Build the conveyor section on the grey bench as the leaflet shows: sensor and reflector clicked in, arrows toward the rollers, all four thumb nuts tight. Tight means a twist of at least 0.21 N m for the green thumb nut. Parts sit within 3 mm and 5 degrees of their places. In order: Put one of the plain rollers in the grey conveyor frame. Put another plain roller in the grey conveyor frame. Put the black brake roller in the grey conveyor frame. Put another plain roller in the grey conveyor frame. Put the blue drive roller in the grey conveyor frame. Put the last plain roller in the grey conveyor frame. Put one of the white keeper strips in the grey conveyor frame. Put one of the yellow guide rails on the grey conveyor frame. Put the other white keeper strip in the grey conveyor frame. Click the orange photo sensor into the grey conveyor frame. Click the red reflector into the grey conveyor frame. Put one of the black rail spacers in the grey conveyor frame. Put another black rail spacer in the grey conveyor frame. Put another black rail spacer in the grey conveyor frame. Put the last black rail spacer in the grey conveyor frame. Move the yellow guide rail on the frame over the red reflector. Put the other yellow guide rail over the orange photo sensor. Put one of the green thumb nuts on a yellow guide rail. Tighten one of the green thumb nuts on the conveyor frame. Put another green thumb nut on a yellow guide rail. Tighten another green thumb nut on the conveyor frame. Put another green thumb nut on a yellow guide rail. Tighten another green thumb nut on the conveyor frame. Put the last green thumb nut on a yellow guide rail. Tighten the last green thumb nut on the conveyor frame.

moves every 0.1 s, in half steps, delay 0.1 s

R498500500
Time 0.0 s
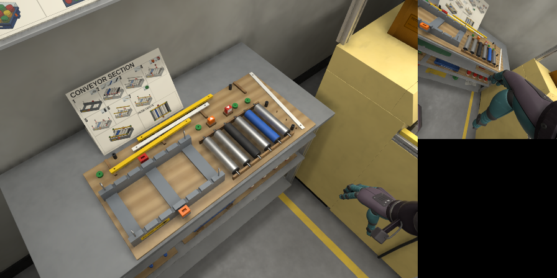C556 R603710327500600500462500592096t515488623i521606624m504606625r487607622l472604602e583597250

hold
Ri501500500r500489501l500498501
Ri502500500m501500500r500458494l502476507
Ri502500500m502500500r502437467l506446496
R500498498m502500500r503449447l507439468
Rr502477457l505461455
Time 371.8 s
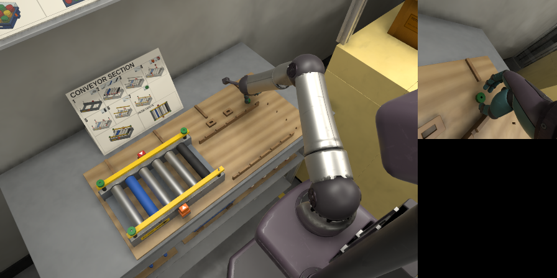C556 R543770489502600503535497594034t515523624i524572625m506572625r490540566l479539559e567654409

hold
hold
hold
hold
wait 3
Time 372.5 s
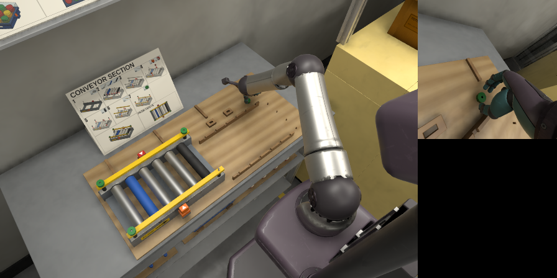C556 R543770488502600503535497594034t515523624i524572625m506572625r490540566l479539559e567654409

R501508498
R501518498502500501500
R501526498
R501526498
R501518498
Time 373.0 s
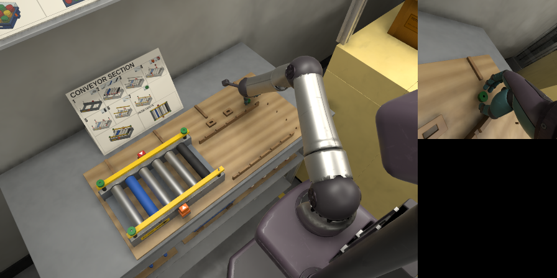C556 R543773489501600503535496594034t515523624i524572625m506572625r490540566l479539559e567656409

hold
hold
Rt500505500i500495500m500495500
Ri500491500
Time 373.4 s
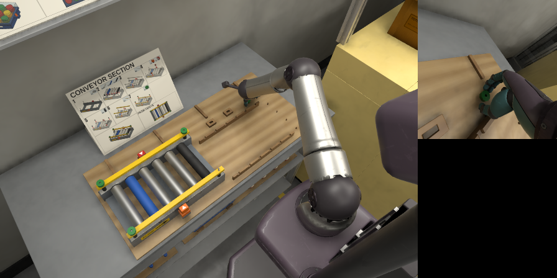C556 R543775489501600504535496594034t515523624i524571625m506572625r490540566l479539559e566658410

Ri500496500m500495500
Rt500504500i500496500m500495500
Rt499500500i500499500m500499500
Rt500505499i500497499m500498499r500500499l500500499
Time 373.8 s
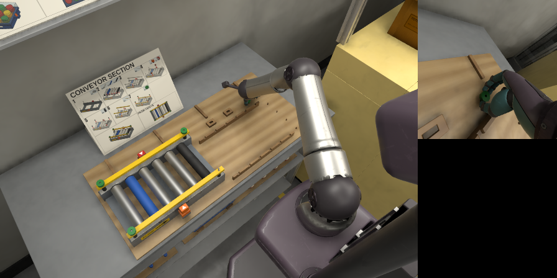C556 R543775489501600504535496594023t515528624i524565625m506565625r490540566l479539559e566658410

Rt501510497i499495498m500497498r500500497l500500497
Rt502513496i499493498m500495498
Rr500500497
Rt501512497i499492498m499495498r500500497l501500498
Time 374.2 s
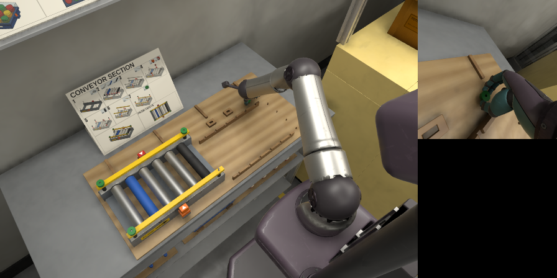C556 R543775489501600504535496594020t515530624i524565625m507564624r490540563l479539557e566658410

Rl501501498
Rr500500497l501501498
Rr500500497l500500498
hold
